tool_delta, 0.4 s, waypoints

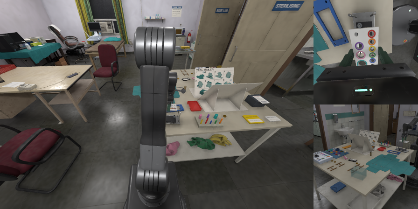R 86 512 585, -1 100 0, -4 0 -100, 68. Base. Head -4 40. Camera 674, 0 64 76, 100 0 0

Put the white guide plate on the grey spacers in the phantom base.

R510496574500501500490 B500500501 E501500
